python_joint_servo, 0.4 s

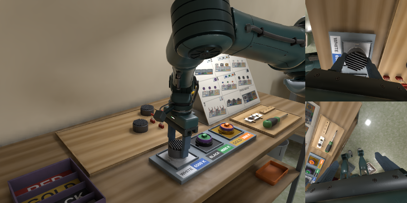R joints 117 36 -92 105 -65 97 -109, 399 -120 312, 0 0 -100, 0 -100 0, 110. L joints 67 130 -102 131 -99 57 -53, 135 492 51, 1 0 -100, 82 57 1, 58. Torso joints 399. Base. Camera -494 521 447, 93 7 -37, 8 -100 1
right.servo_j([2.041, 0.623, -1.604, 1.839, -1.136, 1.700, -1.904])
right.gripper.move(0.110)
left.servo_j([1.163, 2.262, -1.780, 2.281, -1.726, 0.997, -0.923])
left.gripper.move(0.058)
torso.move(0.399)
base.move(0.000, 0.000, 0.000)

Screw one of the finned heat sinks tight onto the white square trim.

right.servo_j([2.039, 0.623, -1.605, 1.841, -1.139, 1.697, -1.903])
left.servo_j([1.112, 2.245, -1.765, 2.277, -1.724, 0.963, -1.801])
left.gripper.move(0.052)
torso.move(0.400)
